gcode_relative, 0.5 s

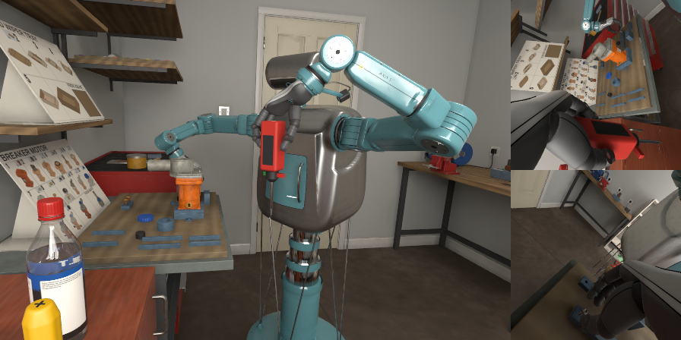R 292 -409 68, 0 0 -100, -87 49 0, 24, tips 15 27 124, 24 66 126, 6 66 125. L 459 270 325, 35 8 -93, -23 97 0, 36, tips 16 -20 124, 21 -72 126, 4 -72 126. Base. Camera 916 751 392, -64 -75 -19, -76 64 3

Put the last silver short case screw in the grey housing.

T1 G91 G1 X1.0 Y-1.0 Z-14.5 A-0.1 B0.2 C-0.4 S24.0
T2 G91 G1 X0.0 Y0.0 Z0.0 A0.0 B0.0 C0.0 S21.3
